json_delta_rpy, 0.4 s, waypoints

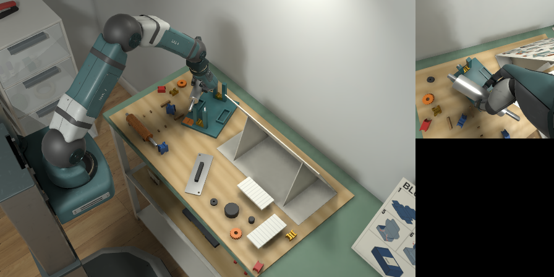R 604 196 177, -18 54 -82, 56 -63 -54, 16, tips 14 26 124, 15 69 125, 7 44 63. Base. Camera -35 -896 1467, 32 53 -78, 84 -55 -2

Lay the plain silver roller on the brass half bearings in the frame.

{"arm": {"position": {"x": 37.4, "y": -18.6, "z": -27.2}, "rotation": {"roll": 0.9, "pitch": 2.6, "yaw": -12.0}, "grip": 0.01, "thumb": {"thumb_x": 5.8, "thumb_y": 42.2, "thumb_z": -20.0}, "index": {"index_x": 7.5, "index_y": -43.2, "index_z": -23.1}, "middle": {"middle_x": 0.0, "middle_y": 0.0, "middle_z": -0.1}}}
